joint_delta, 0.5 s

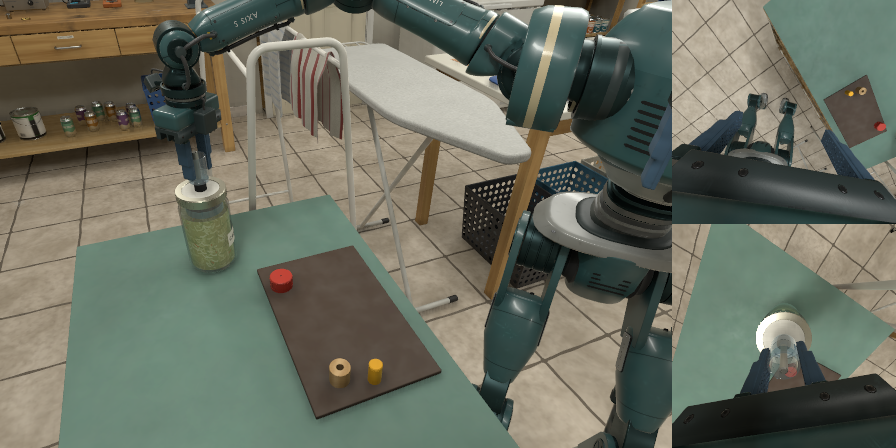R joints 11 113 -46 65 -54 71 48, 245 -732 214, 0 -2 -100, -100 0 0, 35. L joints 122 8 -86 90 -58 97 -94, 350 -44 402, 0 0 -100, 0 -100 0, 110. Torso joints 411. Base. Camera 794 -226 598, -75 -32 -58, -40 92 1

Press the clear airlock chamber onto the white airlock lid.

R495488499496496491500490 L500498499498500500500500 B500500500
